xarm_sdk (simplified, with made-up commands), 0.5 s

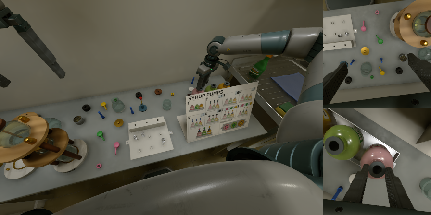R 574 -403 958, 0 0 -100, -37 93 0, 35. L 454 258 1281, 0 0 -100, 0 100 0, 128. Base. Head -15 55. Camera 125 -19 1489, 55 -15 -82, -26 -97 0
right.set_servo_cartesian([574.1, -402.9, 957.7, 179.8, 0.1, -158.2])
right.set_gripper_position(234)
left.set_servo_cartesian([454.5, 258.1, 1280.5, 180.0, -0.1, -179.9])
left.set_gripper_position(850)
base.move(0.0, 0.0, 0.0)
head.move(-15.1, 55.1)

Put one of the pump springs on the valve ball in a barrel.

right.set_servo_cartesian([550.1, -335.2, 986.3, 179.9, -0.1, -160.7])
right.set_gripper_position(237)
left.set_servo_cartesian([454.3, 258.0, 1280.6, 180.1, -0.1, -179.9])
base.move(-0.1, 0.1, 0.0)
